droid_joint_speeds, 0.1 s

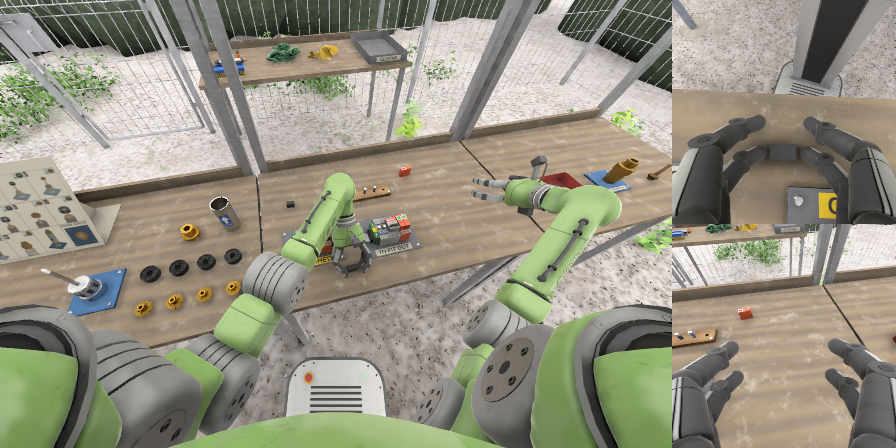R joints 43 -14 85 43 66 -89 71, 594 -471 211, 82 7 -57, 9 -100 0, 93, tips 18 -55 147, 18 54 147, -18 54 147, -18 -55 146. L joints -24 12 63 15 91 -156 22, 411 -54 33, -55 -16 -82, -27 96 0, 38, tips 18 27 147, 18 -27 147, -18 -27 147, -18 27 146. Torso joints 703. Base. Head 0 54. Camera 106 -2 700, 58 0 -81, 0 -100 0

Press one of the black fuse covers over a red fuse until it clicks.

[0.00, 0.00, 0.00, 0.00, 0.00, 0.00, 0.00, 0.26, 0.000, 0.000, 0.000, 0.000, 0.000, 0.000, 0.000, 0.000, 0.000, 0.000, 0.000, 0.000, 0.00, 0.00, 0.00, 0.00, 0.00, 0.00, 0.00, 0.69, 0.000, 0.000, 0.000, 0.000, 0.000, 0.000, 0.000, 0.000, 0.000, 0.000, 0.000, 0.000, 0.000, 0.000, 0.000, 0.00, 0.00, 0.00]
